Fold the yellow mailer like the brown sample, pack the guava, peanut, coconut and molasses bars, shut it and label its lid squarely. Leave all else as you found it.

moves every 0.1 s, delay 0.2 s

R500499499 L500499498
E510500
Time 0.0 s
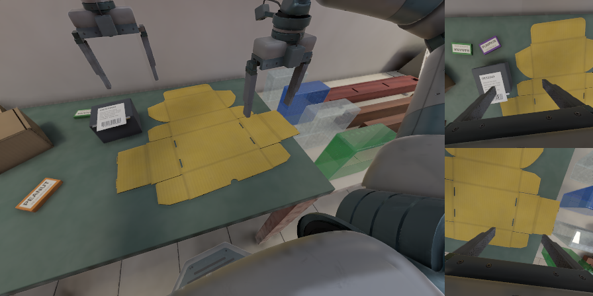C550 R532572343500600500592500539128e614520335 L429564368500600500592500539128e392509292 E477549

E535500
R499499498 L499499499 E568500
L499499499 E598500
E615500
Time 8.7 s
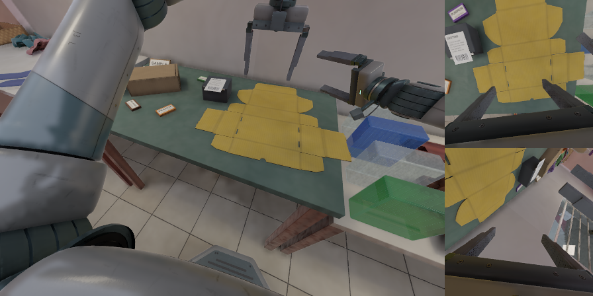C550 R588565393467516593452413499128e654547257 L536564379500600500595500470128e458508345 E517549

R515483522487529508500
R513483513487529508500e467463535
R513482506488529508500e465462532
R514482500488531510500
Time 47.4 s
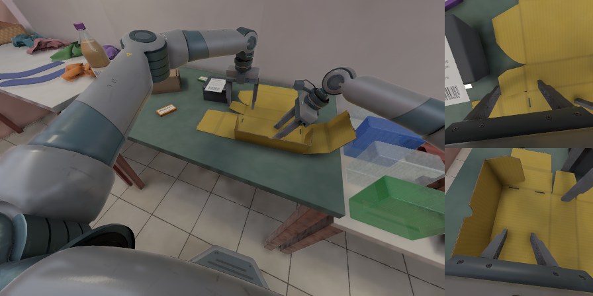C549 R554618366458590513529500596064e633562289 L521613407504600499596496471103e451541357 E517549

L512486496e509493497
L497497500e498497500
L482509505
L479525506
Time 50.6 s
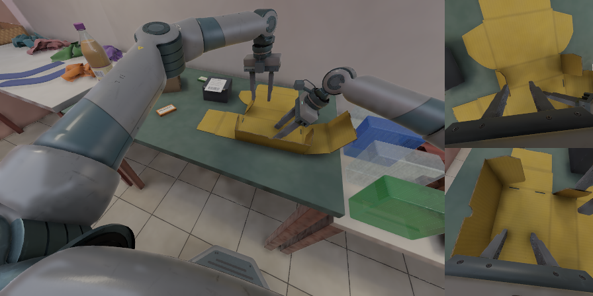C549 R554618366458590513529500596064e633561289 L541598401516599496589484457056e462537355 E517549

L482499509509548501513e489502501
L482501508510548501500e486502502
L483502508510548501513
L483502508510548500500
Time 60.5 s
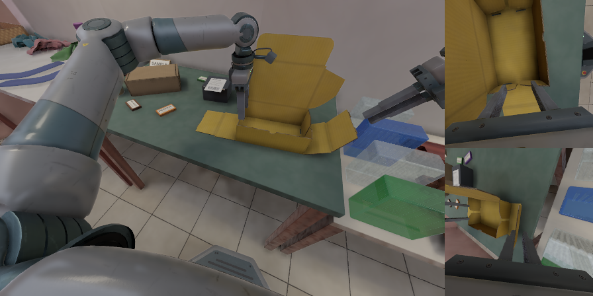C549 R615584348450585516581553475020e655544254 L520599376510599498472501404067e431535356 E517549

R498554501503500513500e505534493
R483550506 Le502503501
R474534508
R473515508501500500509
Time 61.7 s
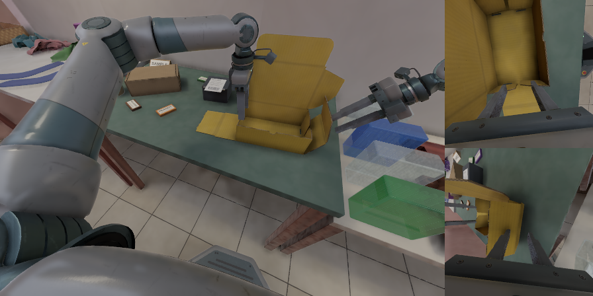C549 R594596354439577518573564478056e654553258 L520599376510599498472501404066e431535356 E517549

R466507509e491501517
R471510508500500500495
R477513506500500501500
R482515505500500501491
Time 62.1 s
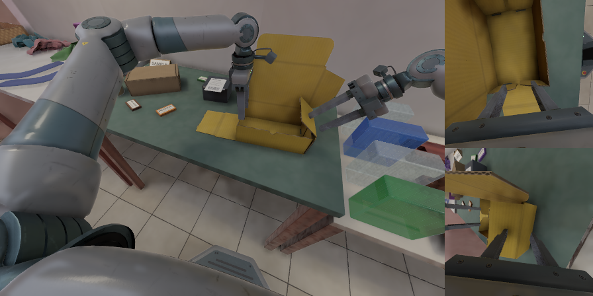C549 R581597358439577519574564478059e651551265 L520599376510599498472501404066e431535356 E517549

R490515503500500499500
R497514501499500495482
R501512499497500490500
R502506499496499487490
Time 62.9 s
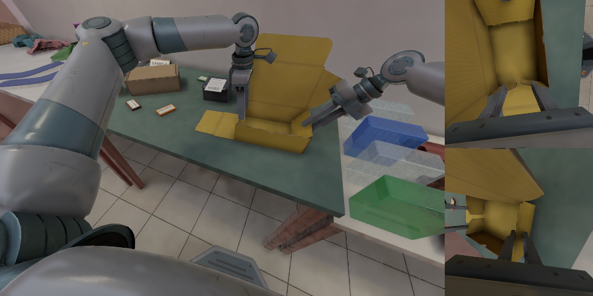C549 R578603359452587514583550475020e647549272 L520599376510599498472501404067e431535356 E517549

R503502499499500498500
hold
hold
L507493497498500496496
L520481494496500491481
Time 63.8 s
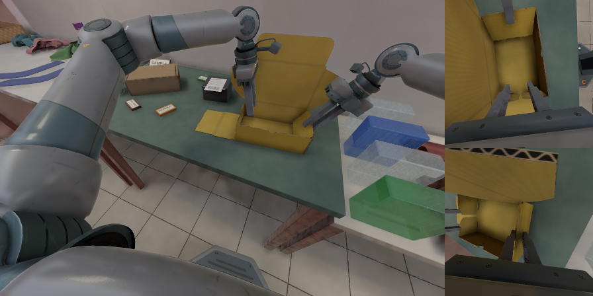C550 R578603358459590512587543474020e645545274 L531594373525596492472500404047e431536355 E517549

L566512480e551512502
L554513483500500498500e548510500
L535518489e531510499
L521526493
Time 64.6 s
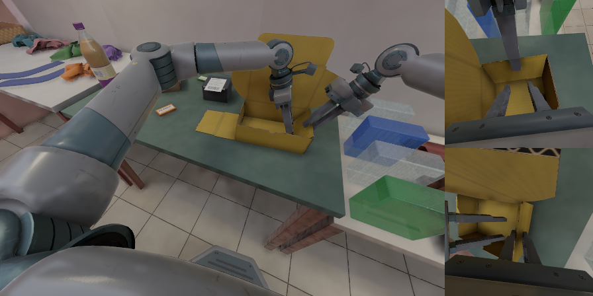C550 R578603358459590512587543474020e644545274 L565607362540591488471500404047e454547356 E517549

R499500499502500509500e507511491 L516510494
R499497500505500518508 L512507495
R498497500508500525500 L511506495
R497499500509500528513 L511506496500500499500
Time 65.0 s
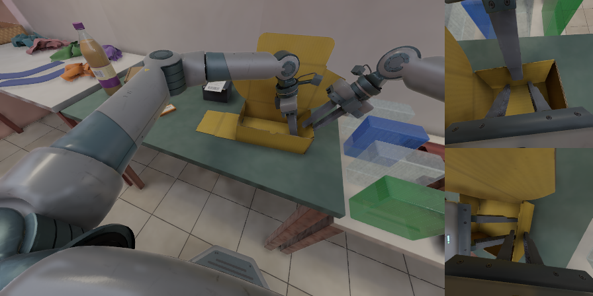C550 R578603358454588513584548475034e645546273 L572613361540591488471500404047e460551356 E517549

R496502500509500529500 L511504496
R496506500508501528500 L511502496
R495506501506501520500 L510500496
R495505501 L509499496
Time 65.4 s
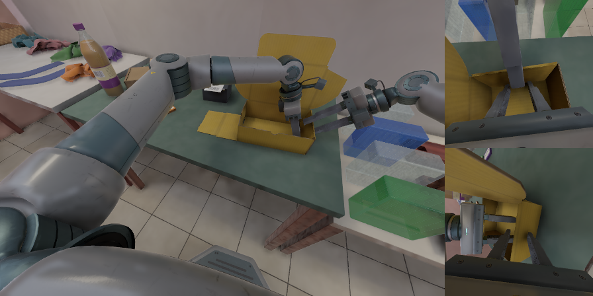C550 R578603358428566521563576481047e651559263 L575616360540591488471500404047e463553356 E517549

R495502500 L507498496
R495503500 L505498496
R494506500e498502504
R494510499
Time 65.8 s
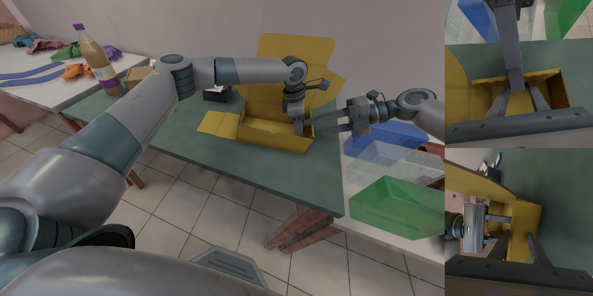C550 R578605358420555524553583484047e652568259 L577616359540591488471500404047e466553355 E517549

R494514499
R495519498
R495523497499499500500 L504498498
R496526496
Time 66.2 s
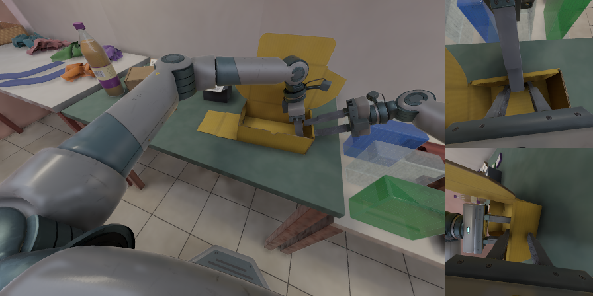C549 R579605359420555525552584484049e653568259 L578616359539591488471500404047e467553355 E517549

R497528496 L503499498
R497529496
R497528496498499497504
hold
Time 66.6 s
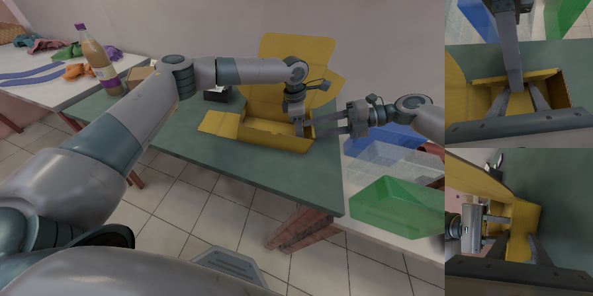C549 R579606359419552526550585486053e653570259 L578616360540591488471500404047e468554355 E517549

hold
R497527496497499496490
hold
R495528496497499497497
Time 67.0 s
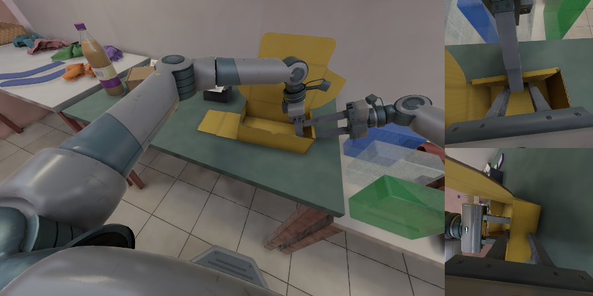C549 R580606360418552526550586486051e653571260 L578616360540591488471500404047e467554356 E517549

hold
hold
hold
hold
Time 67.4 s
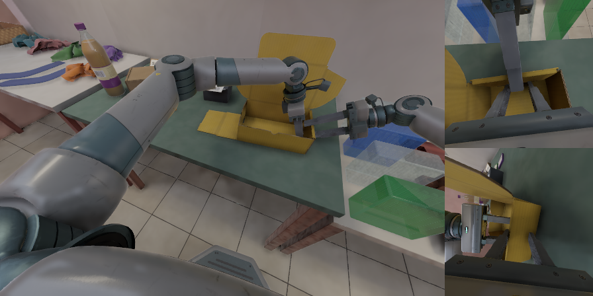C549 R580607360418551526549586486053e653571260 L578616360540591488471500404047e467554356 E517549

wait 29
R497525496e497506504 L501498500e500497500
R495515497e498499504 L491492503e489493502
R494503499497499496510 L479482506
R494496500498499497505 L473467509
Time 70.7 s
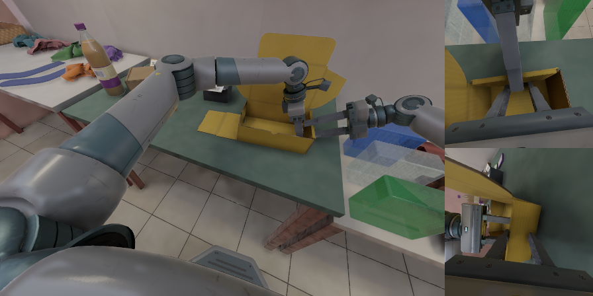C549 R579607359418551526549586486053e653571260 L578616360540591488471500404047e467554356 E517549

R496487500 L473453507
R510476495 L469444506499497501500
R520472491501499498500 L460445506499494503500e473467500
R512467494506492494500 L444462510498487507500e461469499
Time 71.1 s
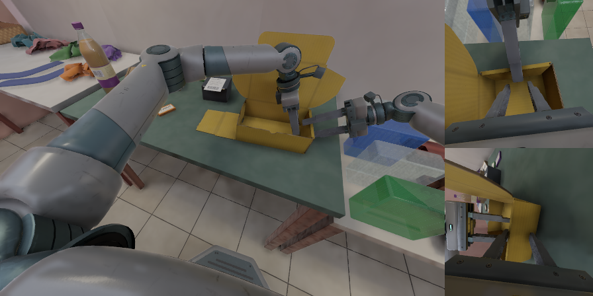C550 R577605358419554524551584484058e652568259 L570605361541591488472500404047e458547355 E517549

R493463499512484490500 L431482514497481510500e452476498
R477467503518475485503 L421497517496477511500e448483497
R471478505521470482500 L418501517495476512500
R471491504523467480500e478482538 L419500515495476512500
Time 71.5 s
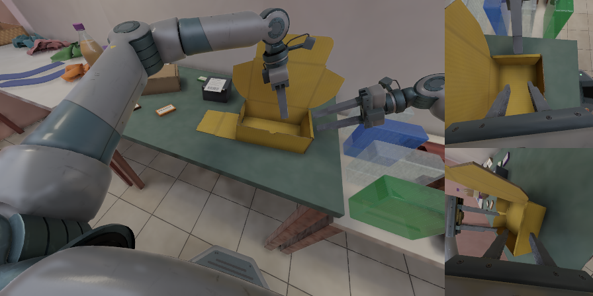C549 R581594357421557521558582495058e652562260 L551591366536593492486497401047e443536356 E517549

R472499504524467480500 L421500514495475513507
R473503504525467480500 L421504515495472513500
R473505506525466480503 L424508517495469512514e460496490
R473506507525466480500 L434518519495463510500e467499491
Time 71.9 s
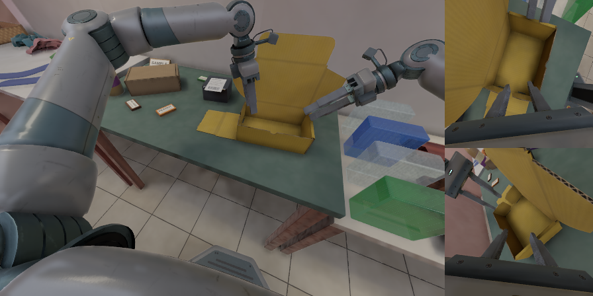C550 R572589359430571509568561541061e646555273 L523591371524597496518491402054e424531353 E517549

R472509507524467480500 L447526521496458509517
R472520508523468481500 L457533521496454508500
R472532509522471483500e480503522 L464535520496454507511
R477546507515481488500e486514516 L470539518497458505500
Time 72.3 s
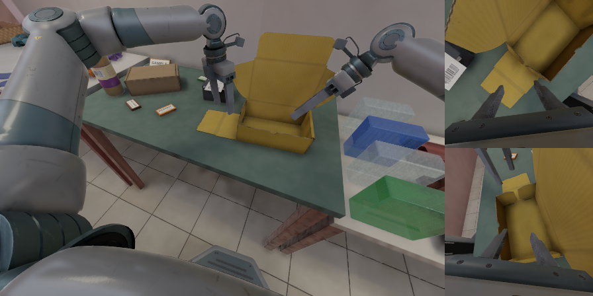C550 R562591361447585507552525582064e638551283 L498596379513599498560491421085e410531350 E517549

R483552504507491494500e490523510 L476540514498465504500
R489549502e494527505 L485537509499478503500
R492540501e495523504 L494530503500490502500
R496528499e498515501 L500518500
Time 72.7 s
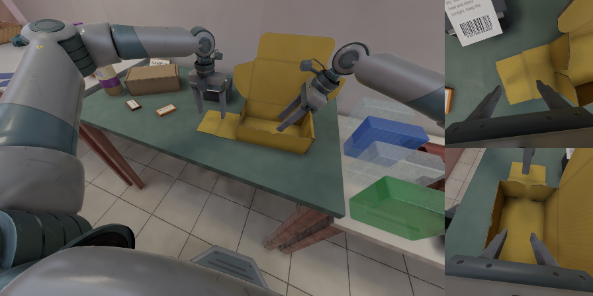C550 R553606364460591512529500596064e633555289 L487611386506600498593493463096e406536349 E517549

R499520498 L501508498
R500513497501500500500
R500516497
R500517496
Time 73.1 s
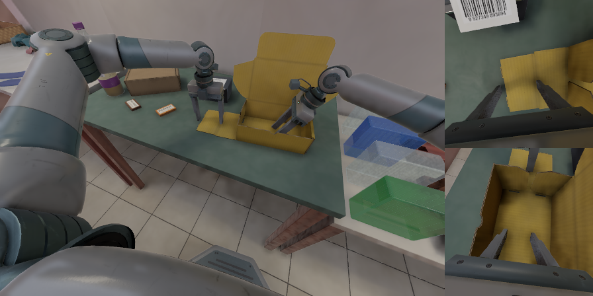C550 R551617365459591512529500596064e632561290 L485619387505600498596495472096e406539350 E517549

hold
hold
hold
hold
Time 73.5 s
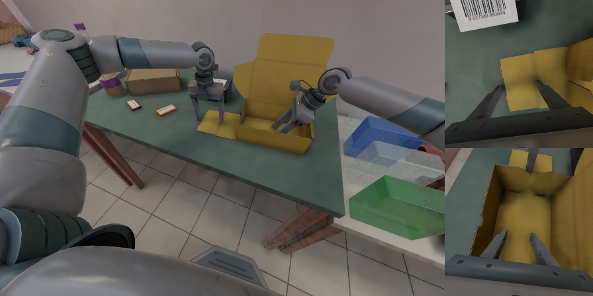C549 R551618366459590513529499596063e632562291 L485619387505600499596495471096e407539351 E517549

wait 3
L501499500
hold
hold
L505500500
L510500501
L512500500
L510500499
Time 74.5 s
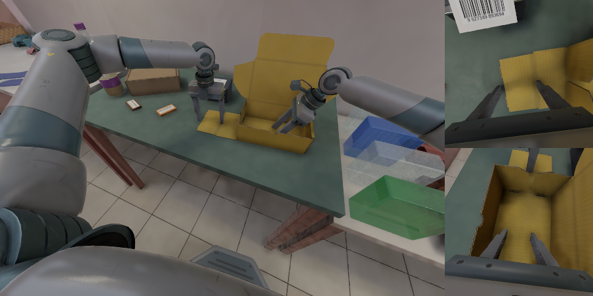C549 R552617366459590513529500596063e632562291 L486619388505600499596495471096e407539351 E517549

L507500499
L505499499
L505496499
L505493499
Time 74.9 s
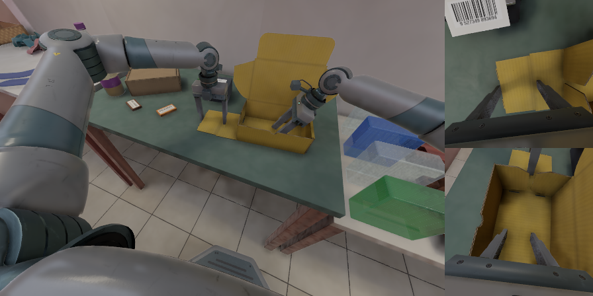C549 R552617366459590513529500596063e633562290 L489619388504600499596496471097e410540352 E517549

L505489499
L506486498
L508482498e503490499
L511479497
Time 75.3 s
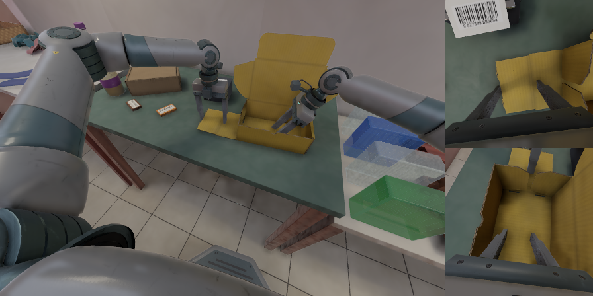C549 R552617366459590513529500596063e633562290 L489617387504600499596496472098e411539352 E517549

L514478496
L516478496
L519480495
L521482494
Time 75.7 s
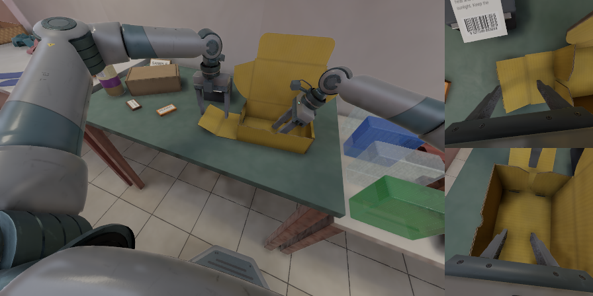C549 R552617366459590513529500596063e633562291 L491609387503600499596497472098e412534352 E517549

L523484493
L521488494
L503496499
L482505506e481505496
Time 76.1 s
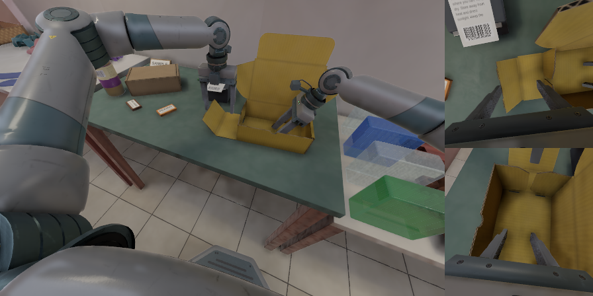C549 R552617366459590513529499596063e632562291 L497602385503600499596497472097e417531352 E517549

L469518509e473511495
L470528509
L481537505
L492539502
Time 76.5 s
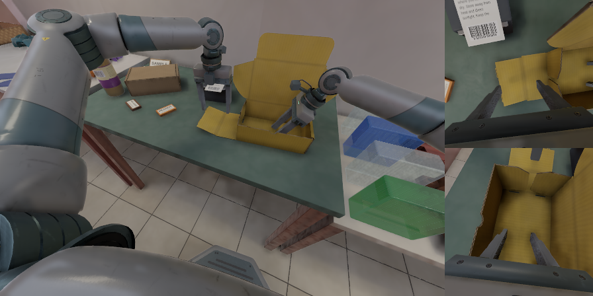C549 R551617366458590513529500596063e632562291 L491605387505600499596495471096e413531351 E517549

L503528499
L509512497500500500490
L510495497
L506484498500500500481
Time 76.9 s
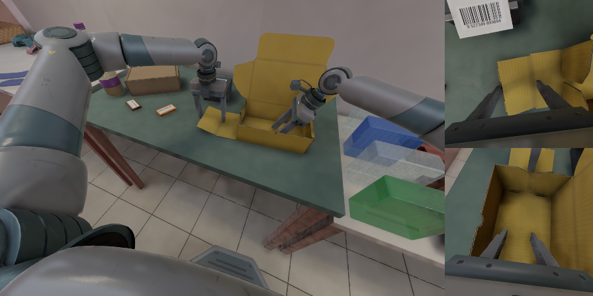C549 R551617366458590513529500596063e632562290 L488617388505600498596495471096e409538351 E517549

R499517497 L509478497
L513478496500501499489e508487500
L515478495
L519482494500500499476
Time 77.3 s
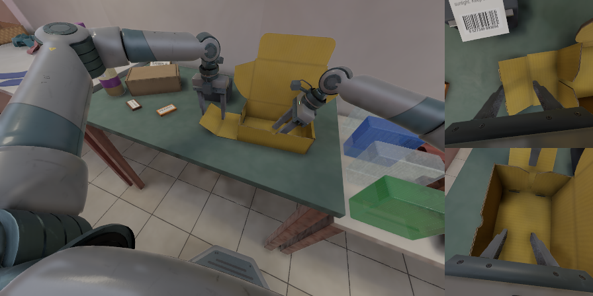C549 R552617366459590513529500596064e633561291 L490611388504600499596496471067e411537352 E517549

L521488494500500502500
L521496494501500504471
hold
L504500499501500502486
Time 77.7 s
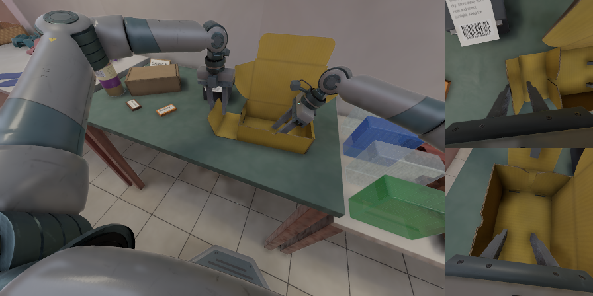C549 R552618366459590513529500596064e632561291 L496605386502600499596497471029e415532352 E517549

L499500500
hold
hold
L502499499
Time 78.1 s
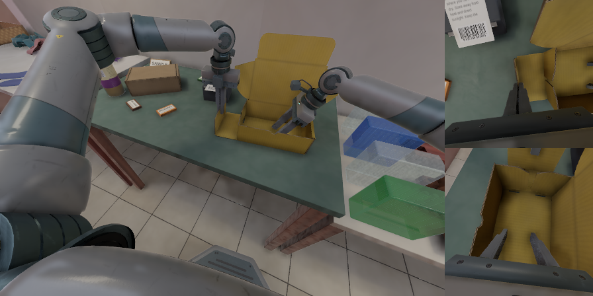C549 R552618366459590513529500596064e632561291 L497605385499600500596501471002e420530353 E517549

L502494499
L503487499
L506479498500500499500
L511472497500500501500
L518468494501500503500e523478498
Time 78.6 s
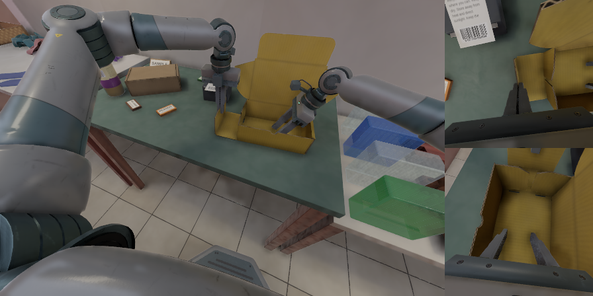C549 R552618366459590513529500596064e632561291 L497603385499600500596501471002e420530353 E517549

L525466492502500505500
L532469490502500506500
L535474489502500507500
L535482489502500506500
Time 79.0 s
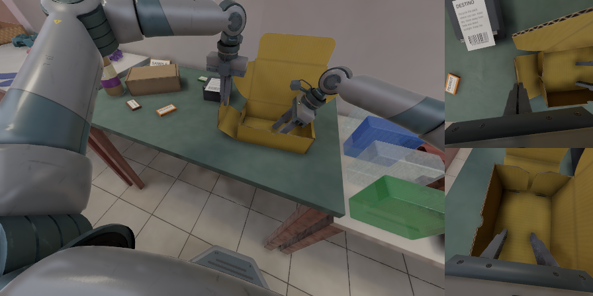C549 R552617366459590513529500596064e632561291 L502592384493600502595507471002e428522352 E517549

L530488491502500504528
L520495494501500502500
hold
L502499500
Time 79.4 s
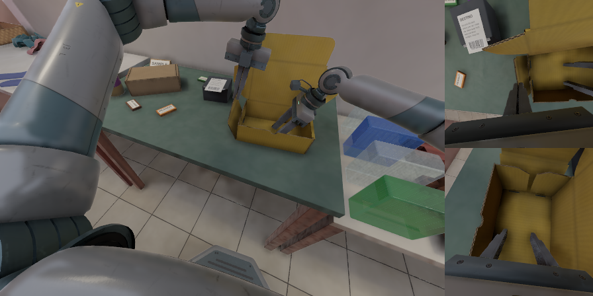C549 R552617366459590513529500596064e632561291 L512584381484599504594517472002e444516351 E517549

L500497500500500499504
L502485499
L502474499500500498494
L489477503497500490500e471495498
